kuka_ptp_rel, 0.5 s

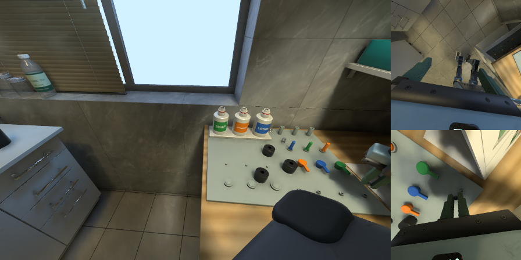R joints 125 141 -89 122 -96 91 -116, 122 -633 72, 2 -11 -99, -99 -13 0, 10. L joints 16 136 53 112 141 -95 53, 362 236 351, 0 0 -100, 0 -100 0, 110. Torso joints 337. Base. Head -33 36. Camera 210 -47 452, 68 -44 -59, -54 -84 0

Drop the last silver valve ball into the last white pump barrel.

R: PTP_REL {A1 -1.39, A2 -17.34, A3 7.49, A4 -5.49, A5 3.69, A6 6.36, A7 7.91}
R: GRIP(7.9)
L: PTP_REL {A1 0.22, A2 -0.02, A3 0.10, A4 -0.20, A5 0.12, A6 -0.28, A7 -0.05}
SET_torso({t1 -1.9})
